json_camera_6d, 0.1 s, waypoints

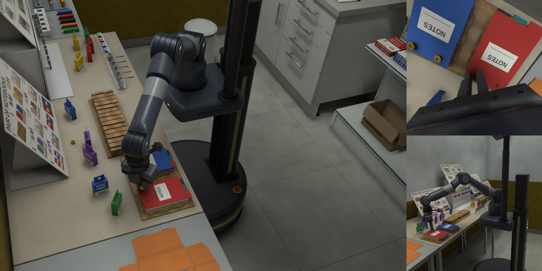R -202 169 1463, -1 63 77, 90 34 -26, 14. Base. Camera 1182, 7 -73 -68
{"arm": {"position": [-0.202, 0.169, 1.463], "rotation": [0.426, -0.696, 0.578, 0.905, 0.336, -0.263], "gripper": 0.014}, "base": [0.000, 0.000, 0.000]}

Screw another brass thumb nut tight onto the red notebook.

{"arm": {"position": [-0.201, 0.170, 1.464], "rotation": [0.430, -0.692, 0.581, 0.903, 0.337, -0.267], "gripper": 0.021}, "base": [0.000, 0.000, 0.000]}
